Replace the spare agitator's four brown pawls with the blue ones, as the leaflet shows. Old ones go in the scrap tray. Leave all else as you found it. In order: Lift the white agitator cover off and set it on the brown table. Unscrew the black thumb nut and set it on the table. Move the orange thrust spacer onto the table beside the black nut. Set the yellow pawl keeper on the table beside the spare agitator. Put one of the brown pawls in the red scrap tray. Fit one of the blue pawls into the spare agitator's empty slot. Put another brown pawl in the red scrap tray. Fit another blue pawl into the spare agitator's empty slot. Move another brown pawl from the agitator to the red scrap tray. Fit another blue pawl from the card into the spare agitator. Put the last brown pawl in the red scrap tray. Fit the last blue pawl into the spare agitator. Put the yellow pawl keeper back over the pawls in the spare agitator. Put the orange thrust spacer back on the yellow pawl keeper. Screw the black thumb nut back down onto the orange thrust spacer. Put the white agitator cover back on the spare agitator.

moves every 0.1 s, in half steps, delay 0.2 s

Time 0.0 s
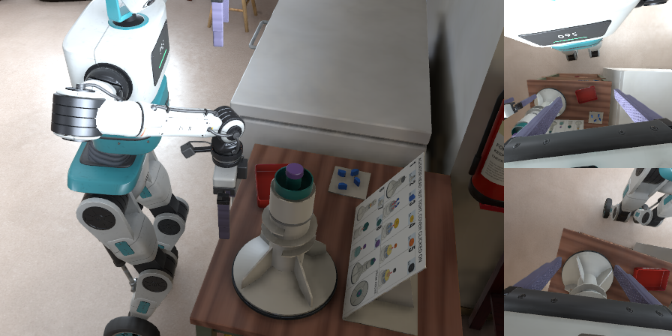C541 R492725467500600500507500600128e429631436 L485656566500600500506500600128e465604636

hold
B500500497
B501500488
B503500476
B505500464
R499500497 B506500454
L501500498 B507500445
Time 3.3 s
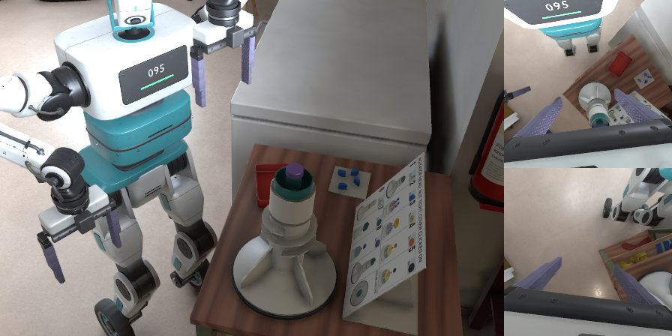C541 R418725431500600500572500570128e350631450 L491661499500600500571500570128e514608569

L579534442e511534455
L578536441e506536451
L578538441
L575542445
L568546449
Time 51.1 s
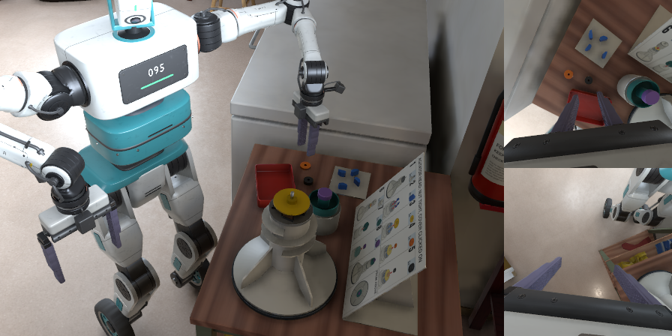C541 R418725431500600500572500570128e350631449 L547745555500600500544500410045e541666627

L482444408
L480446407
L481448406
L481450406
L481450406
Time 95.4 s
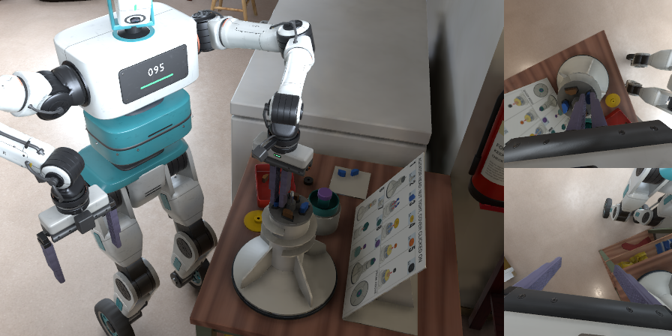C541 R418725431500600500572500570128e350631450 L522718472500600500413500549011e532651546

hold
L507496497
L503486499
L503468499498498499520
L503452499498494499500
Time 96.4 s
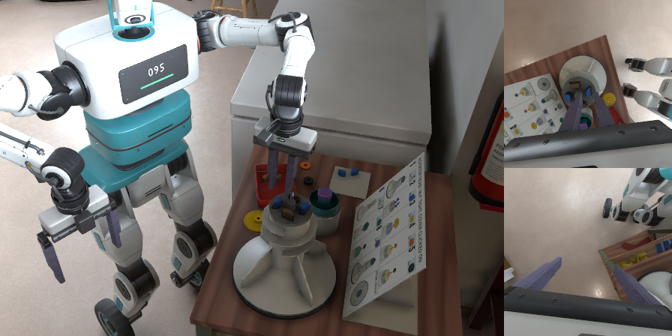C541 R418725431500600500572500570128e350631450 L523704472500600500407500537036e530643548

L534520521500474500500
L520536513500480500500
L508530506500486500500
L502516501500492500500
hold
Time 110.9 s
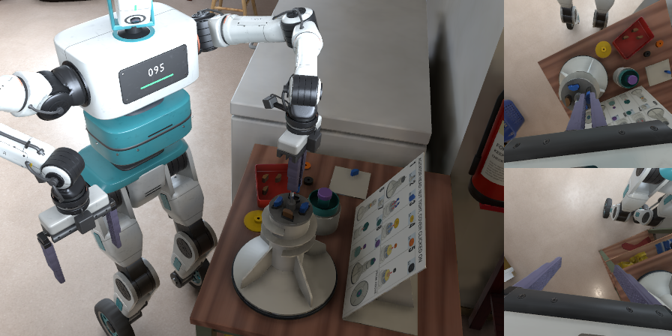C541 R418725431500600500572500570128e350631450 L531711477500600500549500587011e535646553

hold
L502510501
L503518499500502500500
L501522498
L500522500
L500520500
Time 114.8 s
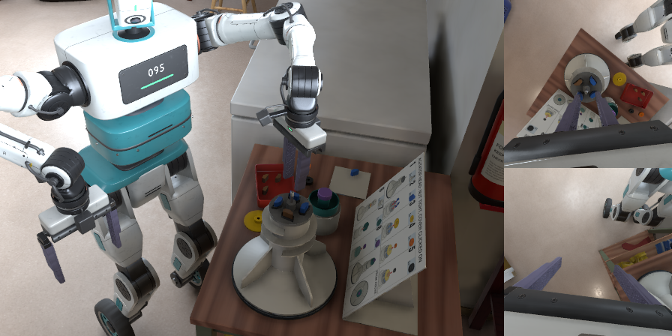C541 R418725431500600500572500570128e350631450 L530701471500600500445500583036e527640546

L497502483500464500500
L496504485498462499500
L496504485498462499500
L496504485500464500500
L496508485500464500500
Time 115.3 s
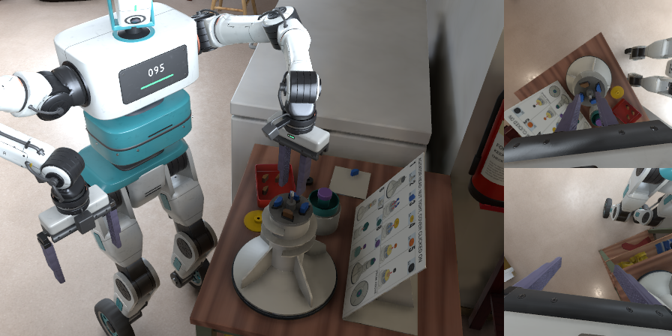C541 R418725431500600500572500570128e350631450 L528702467500600500419500558036e523640541

L496510485500464500500
L498510489500464500500
L498512492500466500500
L499510494500472500500e494496498
L499508497500482500500
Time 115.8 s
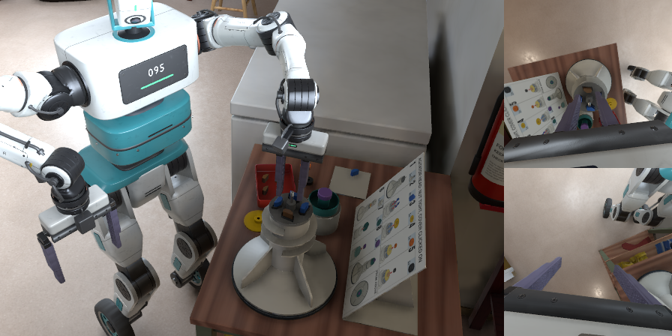C541 R418725431500600500572500570128e350631450 L527704463500600501403500526036e520642537

L498504499498490499500
hold
L502500501500500500500
hold
hold
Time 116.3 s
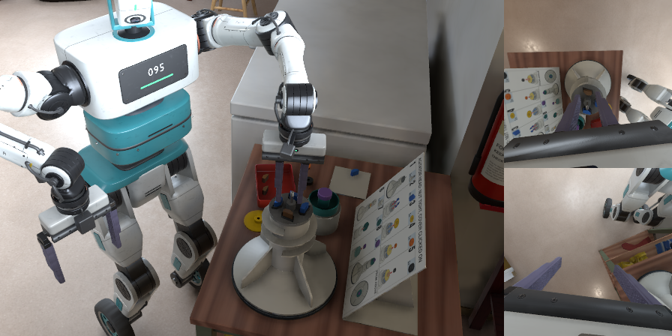C541 R418725431500600500572500570128e350631450 L527706462500600500401500510036e519641537

hold
L500510500
L500522500
L500534500
L500542500
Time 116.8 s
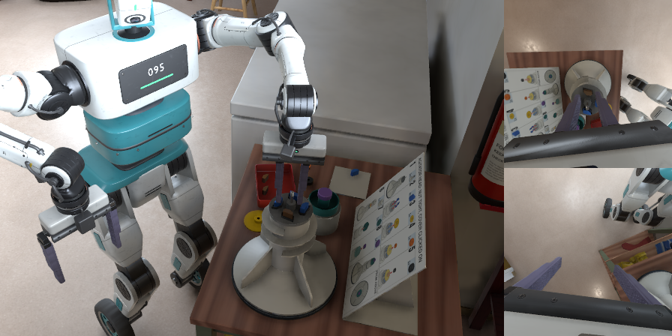C541 R418725431500600500572500570128e350631450 L527708462500600500401500511036e520642537

L500538500
L500532500
L500522500
L500516500
L500508500
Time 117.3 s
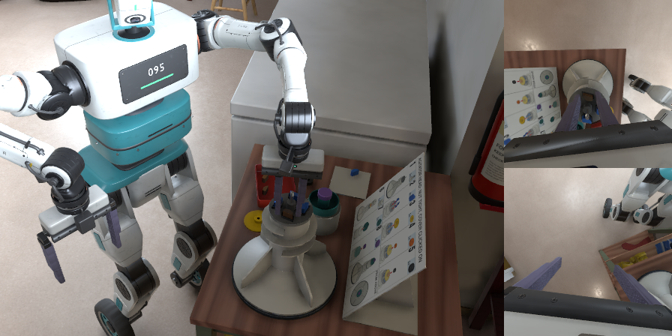C541 R418725431500600500572500570128e350631450 L527717462500600500401500511036e522646537

hold
L500500500
L500500500500500500464
hold
hold
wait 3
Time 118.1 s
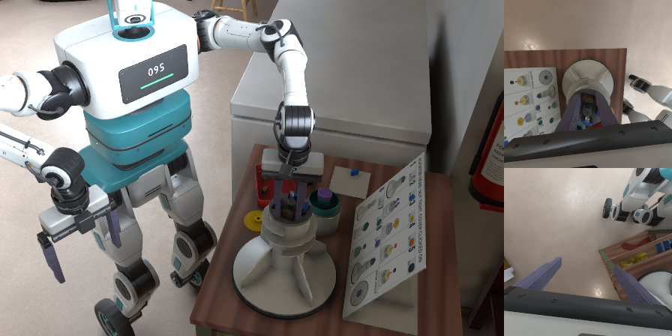C541 R418725431500600500572500570128e350631450 L527718462500600500401500511023e522646537

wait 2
L500486500
L500472500
L500458500500502500500
L499448502500506500500
L500430507500514500500
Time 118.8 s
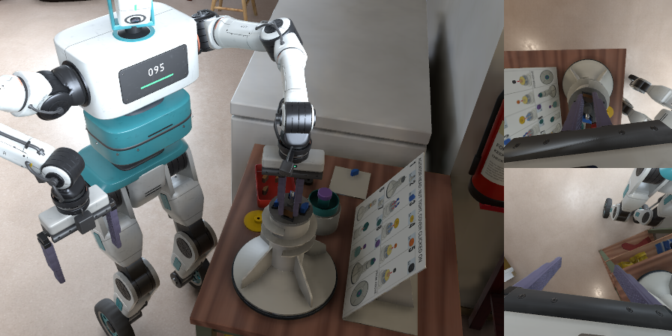C541 R418725431500600500572500570128e350631450 L527714462500600500401500511022e521644537

L500420522500524500500
L502424552500530500500
L502444580502530501500
L502478598502530501500
L501510607502532501500e555482604
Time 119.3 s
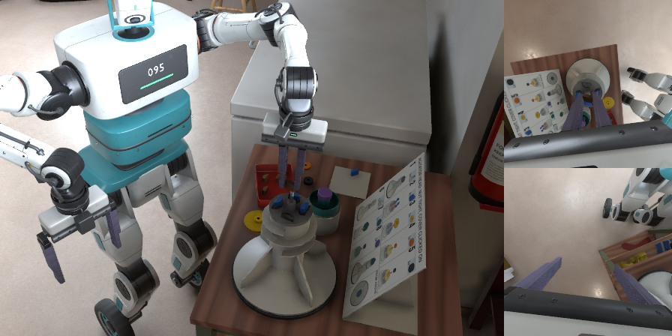C541 R418725431500600500572500570128e350631450 L527695470501600500405501530022e526634548

L499530605502532501500
L501542604502532501500
L503552600502532501500
L502556598503532502500
L500560594503532502500
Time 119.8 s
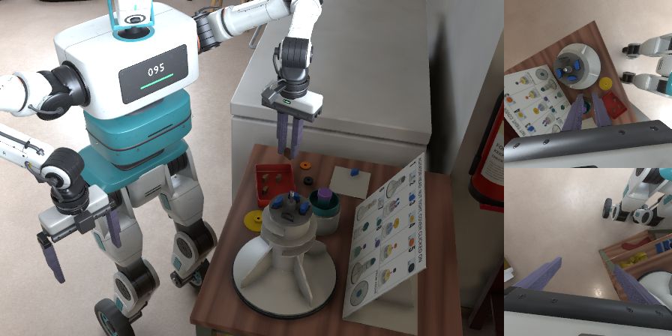C541 R418725431500600500572500570128e350631450 L527701498501600499418501558022e539634576

L501562589502530501500
L502566588502530501500e514534579
L502572583502532501500
L501576578500532500500
L500580572500532500500
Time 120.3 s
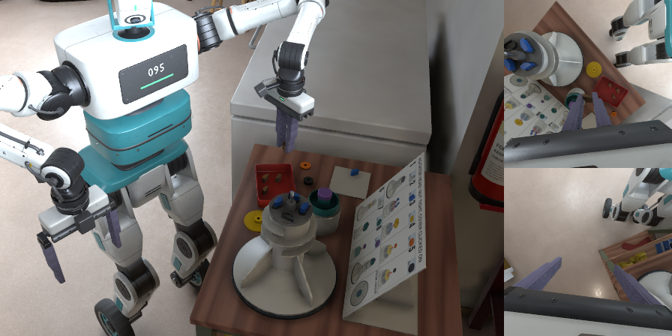C541 R418725431500600500572500570128e350631450 L528718524500600500439500580022e545644599

L500586565500532500500
L501592560503530499500e499542545
L502596552503530499500e498536535
L501600542500532500500
L501602532500532500500e502548516
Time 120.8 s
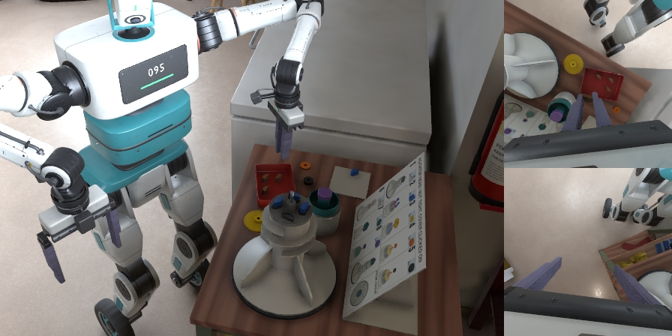C541 R418725431500600500572500570128e350631450 L528739541500600500464500593022e545655612

L500600522500530500500e504546501
L501588513498524499500e504548493
L501574506498518499500e502538489
L502556501e503524488
L500544500500502500500
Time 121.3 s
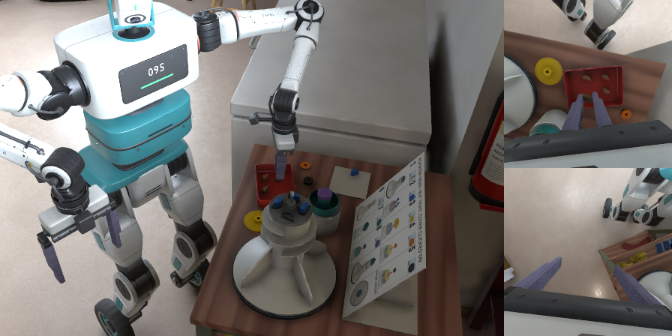C541 R418725431500600500572500570128e350631450 L528769549500600500493500600022e546669614

L498532499
L500524500
L500516500
L500512500
L500508500
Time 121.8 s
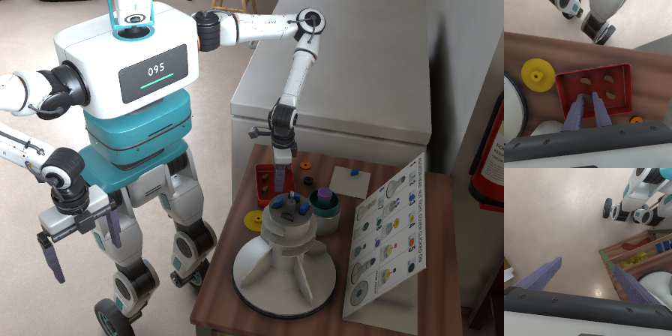C541 R418725431500600500572500570128e350630449 L528779549500600500496500600022e547673610

L500506500500500500511
hold
hold
hold
hold
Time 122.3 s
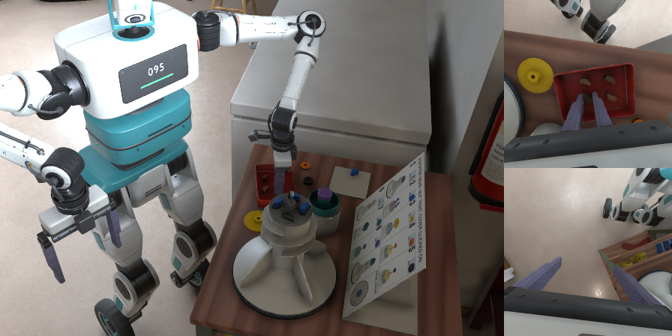C541 R418725431500600500572500570128e350630449 L528781549500600500495500600023e547674610

hold
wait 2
L500486500
L500470500
L500456500
L506446502500500500496
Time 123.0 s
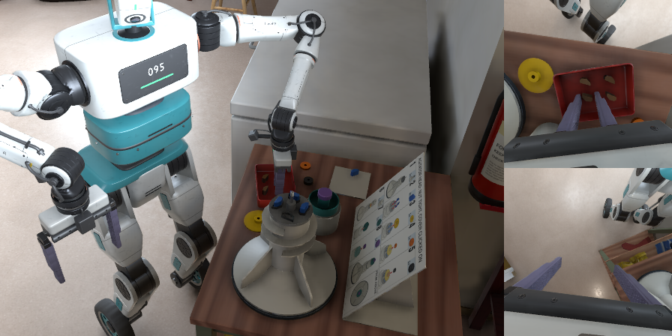C541 R418725431500600500572500570128e350630449 L528778549500600500495500600033e547672611

L528450509500494500500
L554460519500488500500
L579474529500484500500
L594486536500482500500
L600494538501482498500
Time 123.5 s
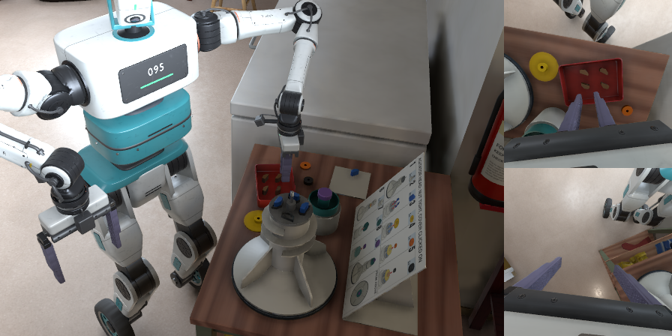C541 R418725431500600500572500570128e350630449 L534767551500600500491500600029e544669619

L603498537501482498500
L603500537500482500500
L601500536500480500500
Re502500501 L600504538501480498500e505494489
L598508537501482498500
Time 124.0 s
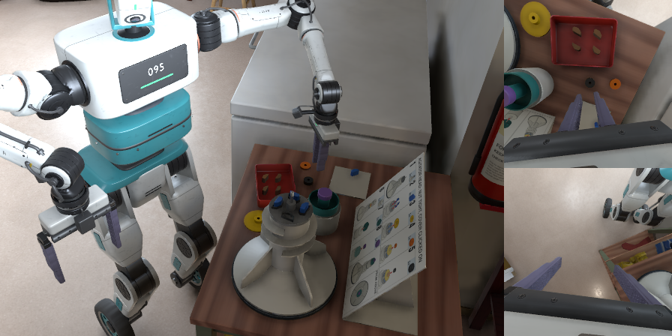C541 R418725431500600500572500570128e350630449 L564765562499600499472500596029e540669628

L594512532501484498500
L583518531501484498500
L556522521501488498500
L529520510499492497500
L512512503
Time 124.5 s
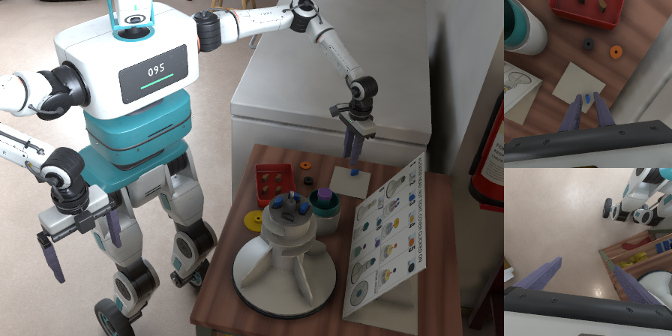C541 R418725431500600500572500570128e350630450 L589768571499600500456500590029e544670621

L503504502
hold
hold
hold
L501514498
L501528498
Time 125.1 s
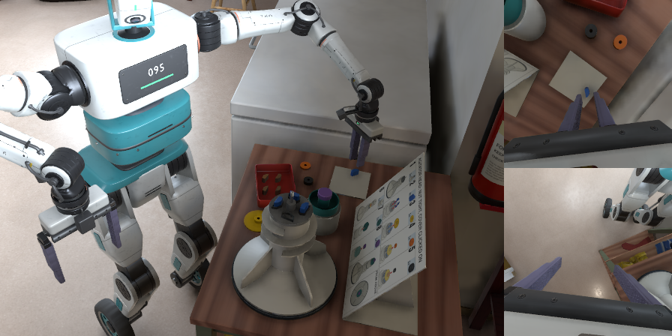C541 R418725431500600500572500570128e350630450 L591770572500600500454500589029e544670620

L499536497502500501500
L500536500
L500530500
L500522500
L500512500
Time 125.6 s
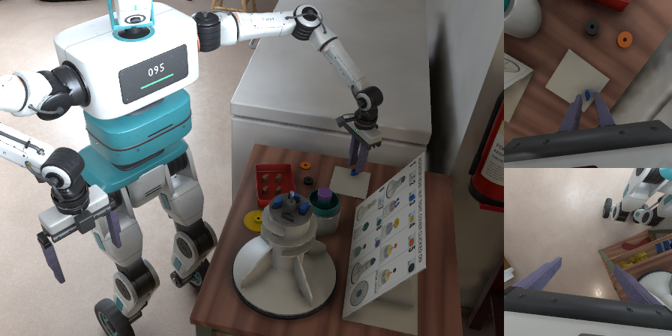C541 R418725431500600500572500570128e350630450 L592777572500600501454499589029e545673617

hold
hold
hold
L500500500500500500471
hold
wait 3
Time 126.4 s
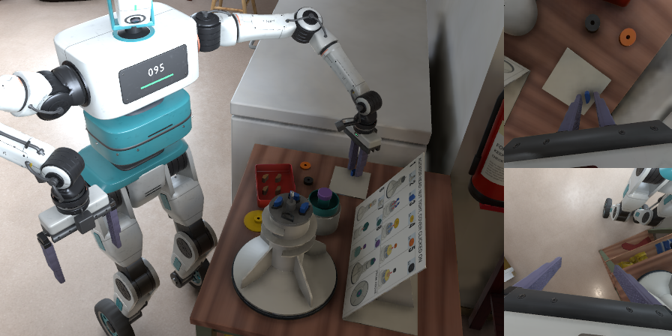C541 R418725431500600500572500570128e350630450 L592780572500600500454500589029e545674616

hold
hold
hold
L500486500
L500470500
L500452500500502500500
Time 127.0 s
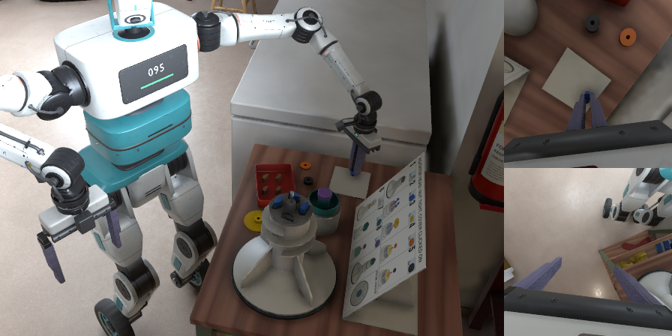C541 R418725431500600500572500570128e350630450 L592779572500600500454500589011e545673616

L498438499500506500500
L496418492500510500500
Re500500500 L492404487500514500500e491470521
L487400479502518501500
L481404471501518503500
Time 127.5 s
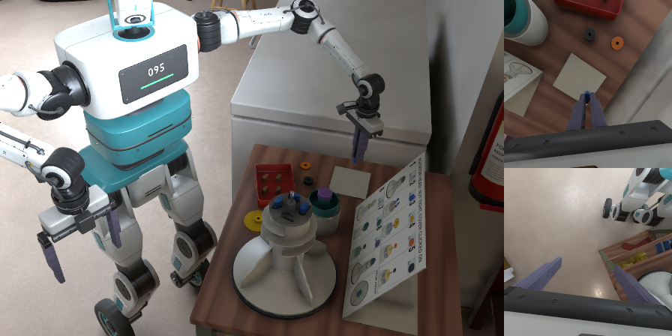C541 R418725431500600500572500570128e350630450 L591760570501600500461500592011e543667623

L476408460501518503500
L472412452500518500500
L467418445500518500500
L464424438502518501500
L460432430502518501500e512464457
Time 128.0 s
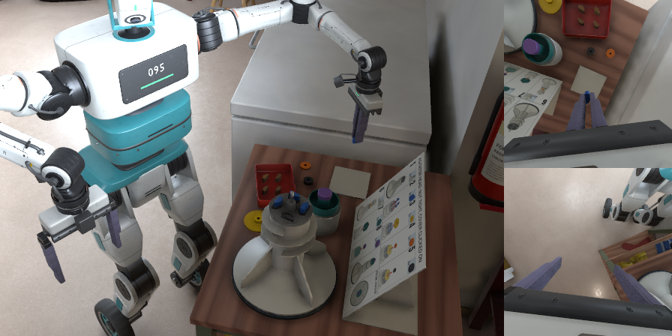C541 R418725431500600500572500570128e350630450 L584734559501600500478500598011e543661622

L458438426499518502500
L455444424499518502500
L454450421499518502500
L453454418500518500500
L452458417500518500500
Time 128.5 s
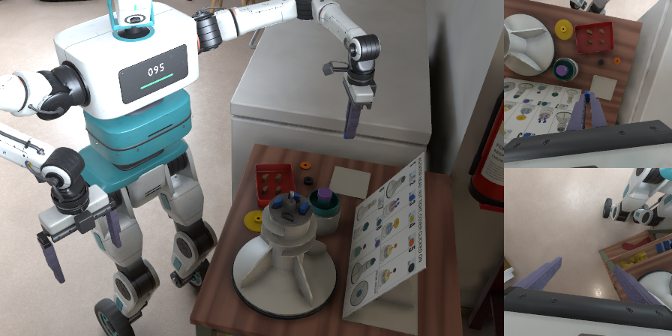C541 R418725431500600500572500570128e350630450 L572717538500600500495500600011e546653608

L451462415500518500500
L450466413499518502500e496470427
L450470413499518502500
L450472413498518499500
L448476412498518499500
